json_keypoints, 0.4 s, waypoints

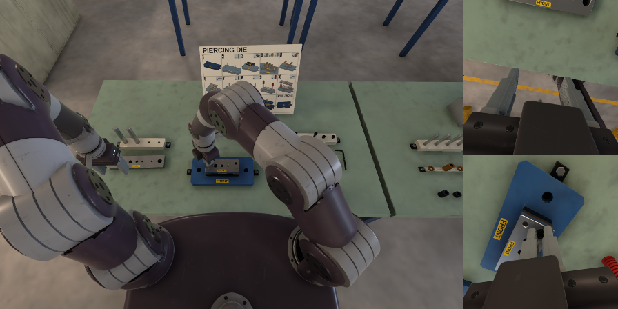R 411 86 944, 0 0 -100, 78 62 0, 11. L 328 377 1054, -1 0 -100, 0 -100 0, 63. Base. Head -1 61. Camera 8 1 1726, 48 -1 -88, -1 -100 0
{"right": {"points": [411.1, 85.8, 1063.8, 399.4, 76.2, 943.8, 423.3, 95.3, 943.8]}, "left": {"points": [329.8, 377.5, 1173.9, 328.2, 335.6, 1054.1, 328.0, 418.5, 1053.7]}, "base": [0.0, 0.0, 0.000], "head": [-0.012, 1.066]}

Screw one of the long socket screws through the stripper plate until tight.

{"right": {"points": [411.1, 85.5, 1062.9, 401.2, 88.5, 942.9, 420.4, 82.7, 942.8]}, "left": {"points": [329.7, 377.8, 1173.8, 328.2, 335.8, 1054.0, 327.9, 418.8, 1053.7]}, "base": [-0.2, 0.0, 0.000], "head": [-0.013, 1.066]}
